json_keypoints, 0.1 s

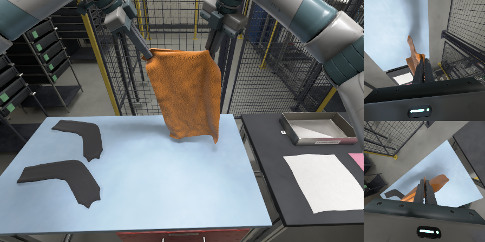R 740 -117 1280, 26 17 -95, -67 -68 -30, 5. L 742 93 1298, 25 -41 -88, 97 4 25, 3. Base. Camera 141 -3 1544, 72 -3 -69, -4 -100 0
{"right": {"points": [709.5, -137.1, 1394.6, 748.6, -108.7, 1284.0, 731.9, -125.7, 1276.6]}, "left": {"points": [712.5, 142.2, 1403.1, 753.4, 93.5, 1300.7, 731.2, 92.5, 1294.8]}, "base": [0.0, 0.0, 0.000]}

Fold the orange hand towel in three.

{"right": {"points": [709.2, -138.8, 1396.0, 747.0, -112.3, 1284.7, 733.6, -125.8, 1278.8]}, "left": {"points": [712.5, 143.2, 1403.2, 753.0, 94.7, 1300.6, 732.2, 93.7, 1295.1]}, "base": [0.2, 0.0, 0.000]}
